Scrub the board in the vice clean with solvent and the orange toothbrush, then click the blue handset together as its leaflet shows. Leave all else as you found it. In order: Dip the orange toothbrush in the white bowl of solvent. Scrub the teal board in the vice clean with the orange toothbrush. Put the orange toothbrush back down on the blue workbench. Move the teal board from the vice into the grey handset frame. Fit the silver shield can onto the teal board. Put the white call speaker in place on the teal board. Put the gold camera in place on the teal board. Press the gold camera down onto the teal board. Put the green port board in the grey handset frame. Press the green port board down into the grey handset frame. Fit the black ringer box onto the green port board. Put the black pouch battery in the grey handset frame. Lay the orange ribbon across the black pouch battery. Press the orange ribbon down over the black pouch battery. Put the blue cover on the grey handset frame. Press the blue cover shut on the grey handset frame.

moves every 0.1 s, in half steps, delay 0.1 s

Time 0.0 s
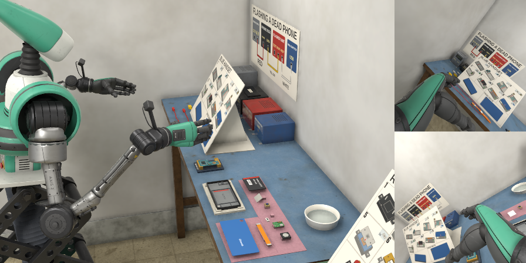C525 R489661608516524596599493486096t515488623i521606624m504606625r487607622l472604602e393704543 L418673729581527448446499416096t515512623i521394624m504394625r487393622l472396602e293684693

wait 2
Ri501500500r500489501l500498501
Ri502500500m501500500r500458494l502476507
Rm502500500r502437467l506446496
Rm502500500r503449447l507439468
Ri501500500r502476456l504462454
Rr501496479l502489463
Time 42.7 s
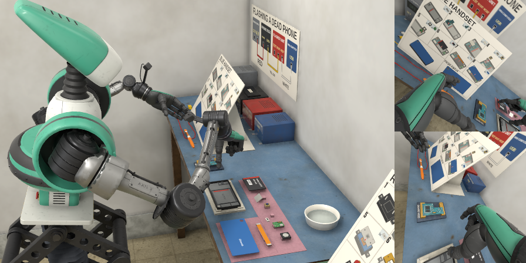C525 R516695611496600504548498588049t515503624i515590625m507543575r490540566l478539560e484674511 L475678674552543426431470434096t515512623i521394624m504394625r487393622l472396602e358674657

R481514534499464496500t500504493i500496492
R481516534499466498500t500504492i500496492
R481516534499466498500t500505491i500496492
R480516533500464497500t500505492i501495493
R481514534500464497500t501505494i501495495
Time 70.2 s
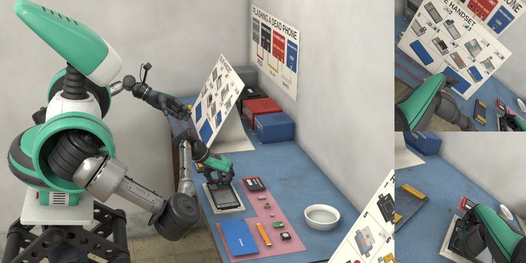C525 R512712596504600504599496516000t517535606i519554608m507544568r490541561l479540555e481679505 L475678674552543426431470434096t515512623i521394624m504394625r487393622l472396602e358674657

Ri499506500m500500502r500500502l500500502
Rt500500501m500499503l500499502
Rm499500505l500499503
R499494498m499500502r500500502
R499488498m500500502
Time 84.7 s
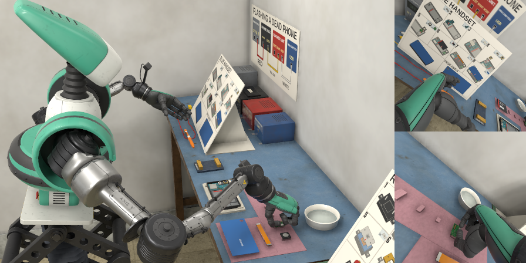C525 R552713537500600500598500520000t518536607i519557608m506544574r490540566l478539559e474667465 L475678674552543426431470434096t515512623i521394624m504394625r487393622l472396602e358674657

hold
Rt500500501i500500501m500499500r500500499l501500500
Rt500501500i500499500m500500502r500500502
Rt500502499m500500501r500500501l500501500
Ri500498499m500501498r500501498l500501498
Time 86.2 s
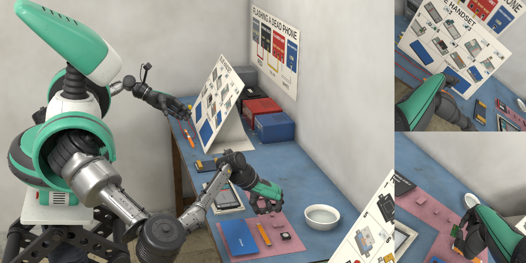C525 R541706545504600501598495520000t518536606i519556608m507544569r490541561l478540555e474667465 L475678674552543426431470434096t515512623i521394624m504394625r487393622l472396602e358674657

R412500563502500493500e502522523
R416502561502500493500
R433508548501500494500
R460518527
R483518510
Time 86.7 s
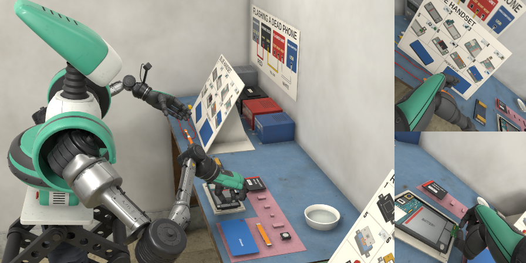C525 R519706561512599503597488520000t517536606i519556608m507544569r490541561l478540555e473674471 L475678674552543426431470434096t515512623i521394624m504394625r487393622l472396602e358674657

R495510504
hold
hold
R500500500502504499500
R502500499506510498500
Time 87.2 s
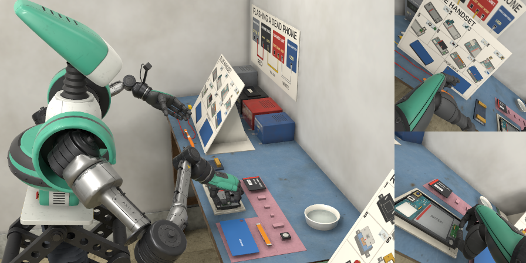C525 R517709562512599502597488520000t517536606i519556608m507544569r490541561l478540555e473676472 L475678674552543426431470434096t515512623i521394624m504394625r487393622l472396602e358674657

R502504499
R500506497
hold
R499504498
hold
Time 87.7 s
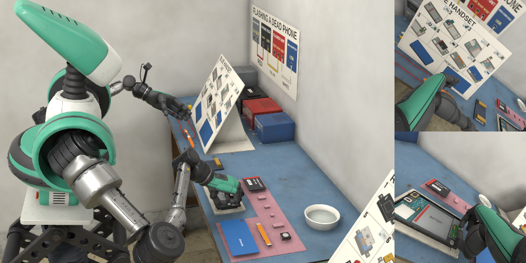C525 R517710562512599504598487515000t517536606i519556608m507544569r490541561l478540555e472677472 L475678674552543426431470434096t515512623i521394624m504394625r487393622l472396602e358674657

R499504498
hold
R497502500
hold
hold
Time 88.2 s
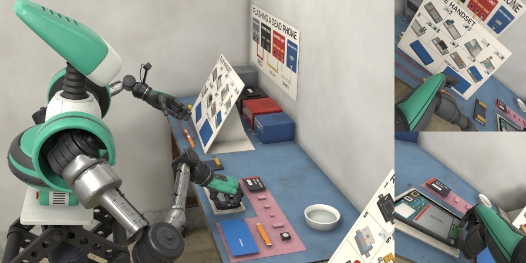C525 R517711562513599504598487515000t518536605i518556608m507544569r490541561l478540555e471677472 L475678674552543426431470434096t515512623i521394624m504394625r487393622l472396602e358674657

hold
Rt500501500i500498499
Rt500499500i500499500
Ri500501500
Rt500498500i500502500
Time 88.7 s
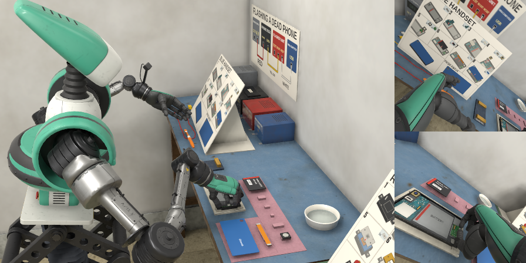C525 R516711562512599504598487515000t517536605i518556608m507544569r490541561l478540555e471677472 L475678674552543426431470434096t515512623i521394624m504394625r487393622l472396602e358674657

Rt500497501i500503500
Rt500496501i500503500
Rt500496501
Rt500496501
R499496498
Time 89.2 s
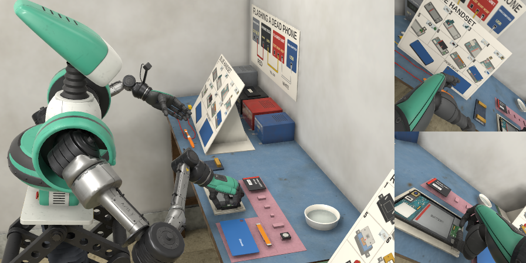C525 R516711562512599504598487515004t518534605i519560608m507544569r490541561l478540555e471677472 L475678674552543426431470434096t515512623i521394624m504394625r487393622l472396602e358674657

R499488498
R500482500
R500480500t500502501i499502500m500500502r500500502l500500502
R500486500m500500504r500499503l500499503
R500492500m500500504r500500504l501499503
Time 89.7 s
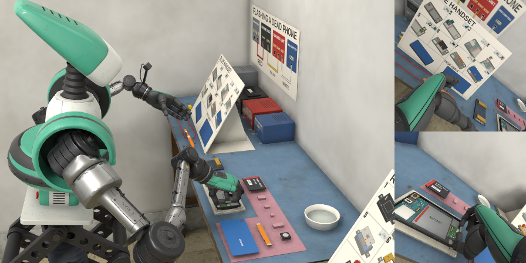C525 R516708562512599504598487515006t518531606i518560608m507544569r490541561l478540555e472676472 L475678674552543426431470434096t515512623i521394624m504394625r487393622l472396602e358674657

Rr500500502l501499502
Rm500500502r500500502
Rl500500501
R500494500
R500482500
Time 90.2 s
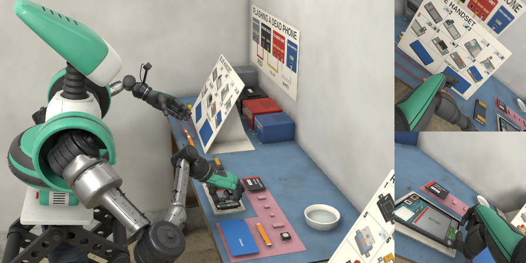C525 R516707562513599504598487515005t518533607i518562608m507544574r490540565l479539559e472676472 L475678674552543426431470434096t515512623i521394624m504394625r487393622l472396602e358674657

R500480500
hold
hold
hold
Rt503501501i500503501m500500501
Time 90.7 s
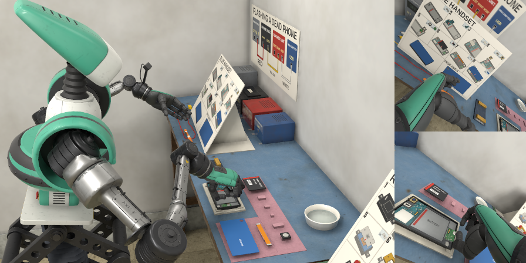C525 R516704562512599504598487515005t518533607i518562608m507544574r490540566l479539559e473676472 L475678674552543426431470434096t515512623i521394624m504394625r487393622l472396602e358674657

Rt524513502i498519509m499502517r500499504l500500501
Rt541529495i501552507m497526544r498508534l500499513
Rt543546482i503566495m497578545r494550554l493522540
Rt523553470i509554484m499606509r492594533l481564537
Rt498545470i509528484r493595497l479578514
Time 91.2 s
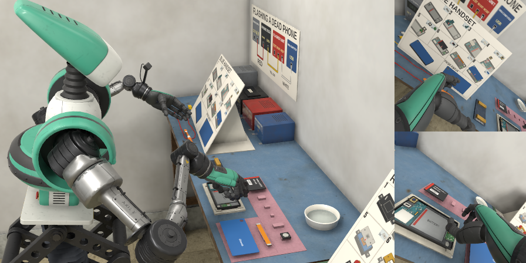C525 R516704562512599504598487515018t558558604i517611617m503570620r488548601l479539577e473676472 L475678674552543426431470434096t515512623i521394624m504394625r487393622l472396602e358674657

Rt488528480r498558477l486559489
Rt494510492i501499501m500506494r500519486l497524487
Rt497494505i494477517m499479514r501496504l500505496
Rt494478513i491445527m499431519r503454521l503480512
Rt483465513i493423520m501401487r506411503l511442510
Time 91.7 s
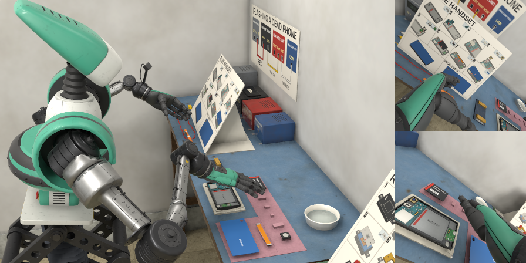C525 R516704562513599504598487515023t559601576i524633607m504646609r482641601l459618590e473676472 L475678674552543426431470434096t515512623i521394624m504394625r487393622l472396602e358674657

Rt472456503i497434506m503419458r507411464l517425480
Rt472462496i500464498m502461456r505446447l514444461
Rt479475493m501492478l509480463
Rt490489497i500496499m501498493l504498482
Rt495497496i500497499m500500495r500500496l501500493
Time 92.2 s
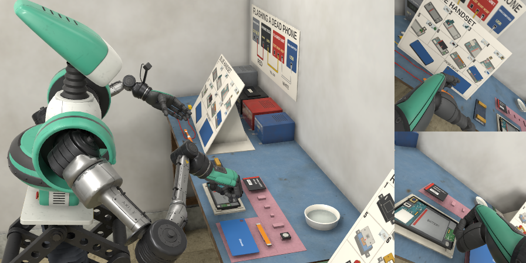C525 R516704562513599504598487515000t527548585i517553626m506544580r490540570l477539567e473676472 L475678674552543426431470434096t515512623i521394624m504394625r487393622l472396602e358674657

R496500501500502493500t498498498i500496499
R491504502500502480500e492502493
R484508502503500470500t499499499e487506490
R480508503504500465500e482512489
R481510504504500465500
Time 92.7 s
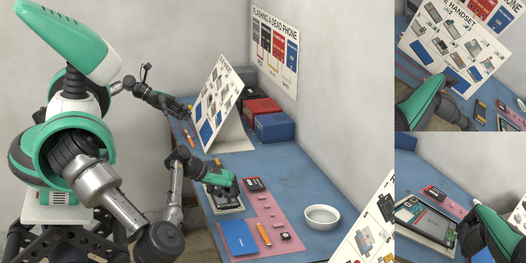C525 R515705562525597505596474515000t521544580i517549625m506544575r490540566l478539560e472676471 L475678674552543426431470434096t515512623i521394624m504394625r487393622l472396602e358674657

R485506504503500470500
R490508503501500482500
R496506501
R500506500
R502506499
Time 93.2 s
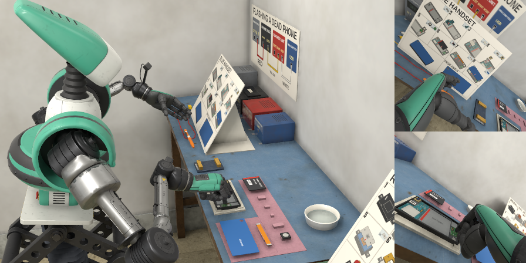C525 R512706563545589507588454514000t521544580i517548625m506544575r490540566l478539560e468680470 L475678674552543426431470434096t515512623i521394624m504394625r487393622l472396602e358674657

R500506500
R498506501
R500506503i500499500
R500506503
R500506503
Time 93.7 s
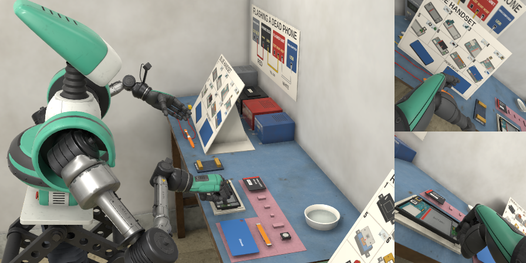C525 R512707563546589507588454514000t521544580i517549625m506544575r490540566l478539560e468680470 L475678674552543426431471434096t515512623i521394624m504394625r487393622l472396602e358674657

R499506506i500498499
hold
Ri500498499
Ri500499500
Ri500498500
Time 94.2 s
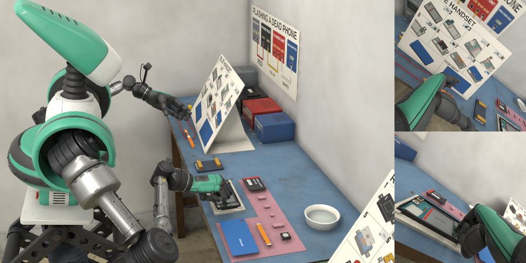C525 R512708564545589507588454514000t521544580i517548624m506544575r490540566l478539560e468681471 L475678674552543426431470434096t515512623i521394624m504394625r487393622l472396602e358674657

hold
R500498500i500501500
R500492500500500503500i500501500
R503486498499500508500i500499500
R505486494498500517500i500501500
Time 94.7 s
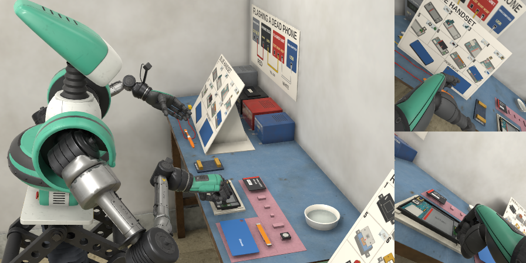C525 R512707564544589507588455514000t521544580i517547624m506544575r490540566l478539560e468680471 L475678674552543426431470434096t515512623i521394624m504394625r487393622l472396602e358674657

R506488491496500525500
R507488490496500531500
R507488490495500534500i500498500e521480504
R507490490494500535500
R509490488495500534500
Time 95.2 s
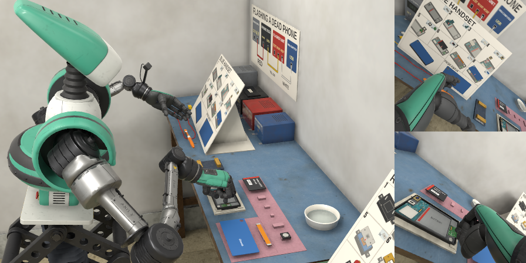C525 R513705562522597504596477515000t521544580i517548624m506544575r490540566l478539560e471677472 L475678674552543426431470434096t515512623i521394624m504394625r487393622l472396602e358674657

R507492490496500531500i500501500
R504492492497500522500
hold
Ri500499500
R500500500
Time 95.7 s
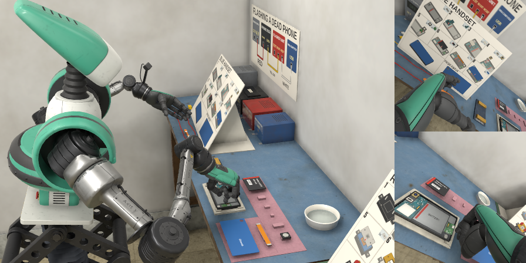C525 R514703559500600500599500515000t521544580i517547624m506544575r490540566l478539560e475675473 L475678674552543426431470434096t515512623i521394624m504394625r487393622l472396602e358674657

Ri500499500
R498502501500500493500i500501500
R496506505503500480500
R493508508504500469500
R490508507505500464500i500502501
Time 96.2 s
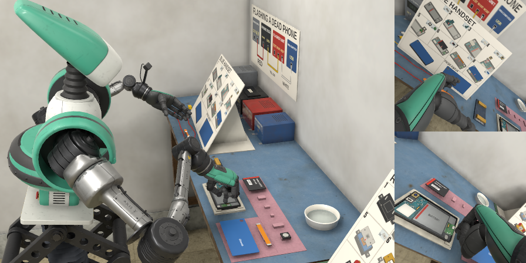C525 R514703560507600501599493515000t521544580i518545624m506544575r490540566l478539560e474675473 L475678674552543426431470434096t515512623i521394624m504394625r487393622l472396602e358674657

R490510507507500462500i500502501
R490512510507500462500e483512490
R492510509505500466500i499501500
R495508506504500475500
R497508502502500486500
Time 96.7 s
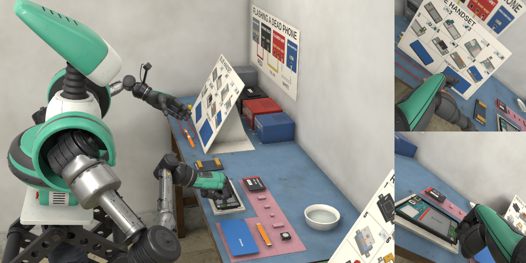C525 R513706562539592506591461514000t521544580i518547624m506544575r490540566l478539560e469679470 L475678674552543426431470434096t515512623i521394624m504394625r487393622l472396602e358674657

R498506501501500494500
R500506500i500502501
R500506500
R500504500
R500502503
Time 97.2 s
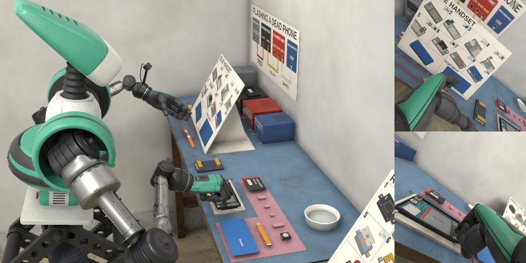C525 R512708563545589507588455514000t521544580i518546624m506544575r490540566l478539560e468680470 L475678674552543426431470434096t515512623i521394624m504394625r487393622l472396602e358674657

R500504503i499501500
R498504504i499501500
R498502504
R498502504i499503501
hold
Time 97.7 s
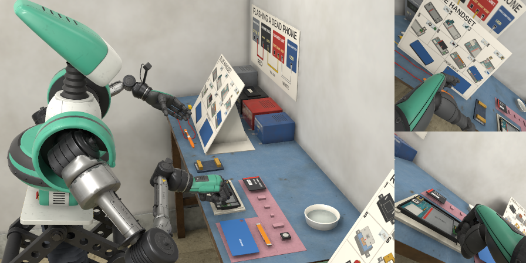C525 R512708564545589507588455514000t521544580i517546624m506544575r490540566l478539560e468681471 L475678674552543426431470434096t515512623i521394624m504394625r487393622l472396602e358674657

R498502501
hold
R503502500
R506502501
R506502501
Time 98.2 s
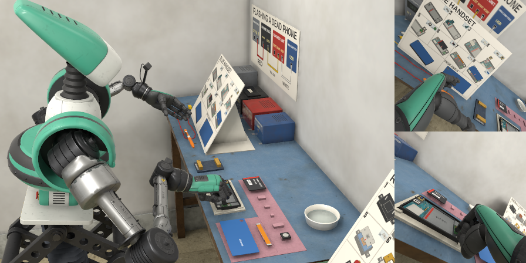C525 R512708564545589507588455514000t521544580i517549625m506544575r490540566l478539560e468681472 L475678674552543426431470434096t515512623i521394624m504394625r487393622l472396602e358674657

Ri499500500
R502502499i499500500
R499502498i499500500
Ri499500500
Ri500499500
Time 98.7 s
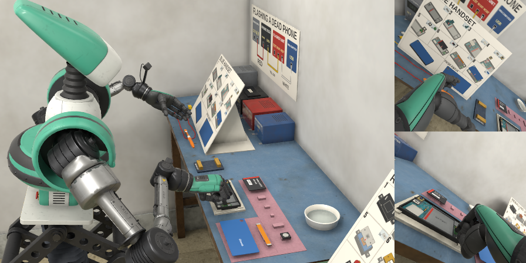C525 R512708564545589507588455514000t521544580i517548625m506544575r490540566l478539560e468681472 L475678674552543426431470434096t515512623i521394624m504394625r487393622l472396602e358674657

hold
hold
R502496499
R502490499500500503500
R504486495498500511500
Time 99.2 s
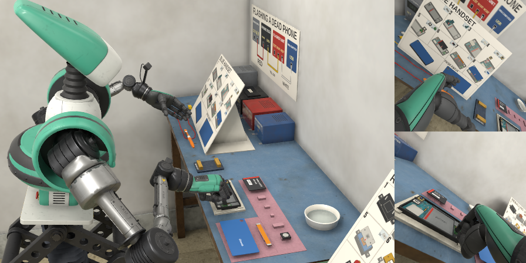C525 R512708564544589507588455514000t521544580i517549625m506544575r490540566l478539560e468681472 L475678674552543426431470434096t515512623i521394624m504394625r487393622l472396602e358674657

R507486492497500522500
R507486490497500530500e518482501
R507488490497500532500e520480503
R509488488495500534500
R509490488495500534500
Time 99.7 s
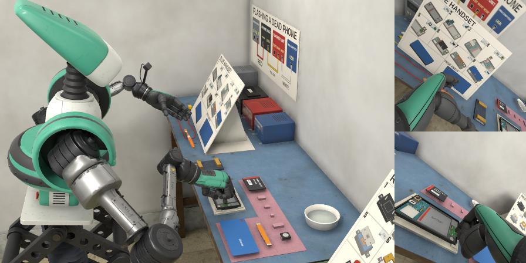C525 R513705562525597504596474515000t521544580i517548625m506544575r490540566l478539560e471678471 L475678674552543426431470434096t515512623i521394624m504394625r487393622l472396602e358674657

R507490490494500532500
R506492491496500528500
R504494495498500517500
hold
hold
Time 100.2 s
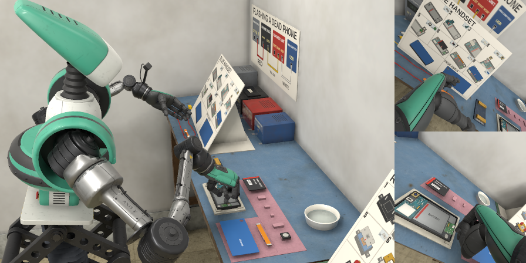C525 R514703560500600500599500515000t521544580i517548625m506544575r490540566l478539560e474675473 L475678674552543426431470434096t515512623i521394624m504394625r487393622l472396602e358674657

hold
R497504502502500486500
R495508506504502472500
R492508509505502464500
R492508509506500461500
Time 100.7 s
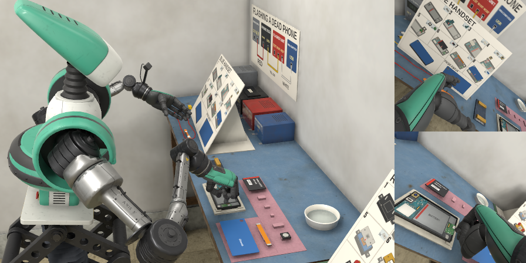C525 R513704560510600501598490514000t521544580i517548625m506544575r490540566l478539560e473676473 L475678674552543426431470434096t515512623i521394624m504394625r487393622l472396602e358674657

R490510507506500461500
R492510509505500464500e484510492
R493508508504500472500
R496508505503500480500
R497508502
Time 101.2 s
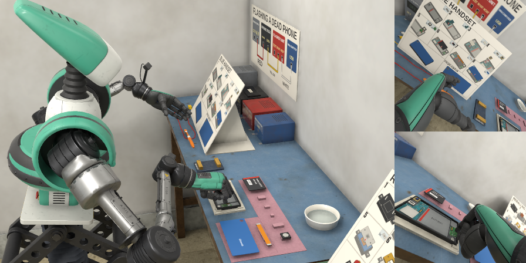C525 R513706563541591506590458513000t521544580i517548625m506544575r490540566l478539560e469679471 L475678674552543426431471434096t515512623i521394624m504394625r487393622l472396602e358674657

R500504500
R500504500
R500506500
hold
R500502503
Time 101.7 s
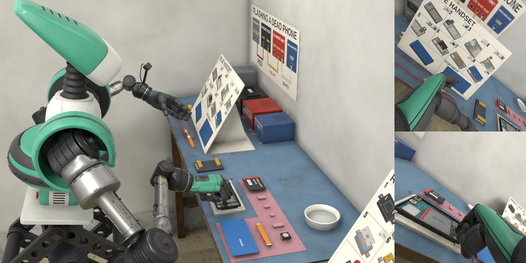C525 R512707563545589506588455513000t521544580i517548625m506544575r490540566l478539560e467680471 L475678674552543426431470434096t515512623i521394624m504394625r487393622l472396602e358674657

R498504504
R498504504i500499500
R498502504
R500502503
R498502501
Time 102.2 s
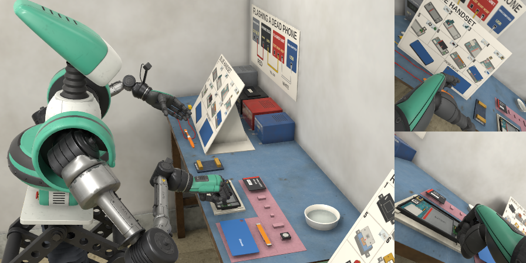C525 R512708564545589507588455513000t521544580i517548625m506544575r490540566l478539560e468681472 L475678674552543426431470434096t515512623i521394624m504394625r487393622l472396602e358674657

hold
hold
R503502500
R506502501
Ri500501500
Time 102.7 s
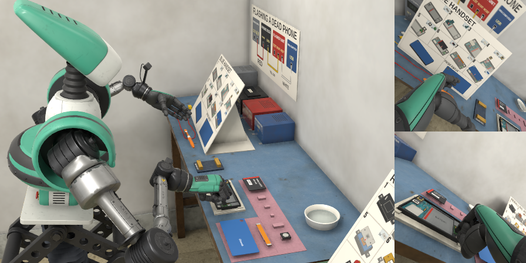C525 R512708564545589507588455513000t521544580i517547624m506544575r490540566l478539560e468681472 L475678674552543426431470434096t515512623i521394624m504394625r487393622l472396602e358674657

hold
R497502500
hold
hold
Ri499503501
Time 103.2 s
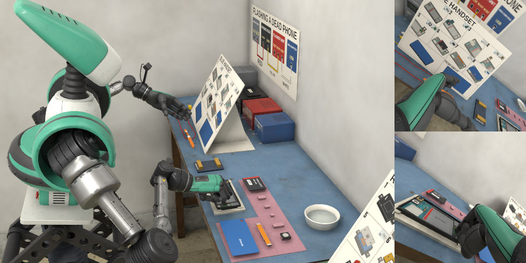C525 R512708564545589507588455513000t521544580i518546624m506544575r490540566l478539560e468681472 L475678674552543426431470434096t515512623i521394624m504394625r487393622l472396602e358674657

hold
R500500500i499503501
R502494499
R502488499500500503500
R505486496498500511500
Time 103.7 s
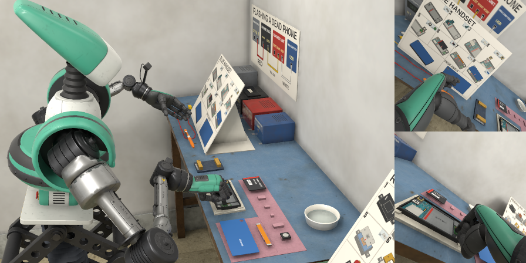C525 R512708564545589506588455513000t521544580i517548625m506544575r490540566l478539560e468681472 L475678674552543426431470434096t515512623i521394624m504394625r487393622l472396602e358674657

R507486492497500522500i500499500
R507488490496500528500
R507488490497500532500e520480500
R509490488495500534500
R509488488495500534500
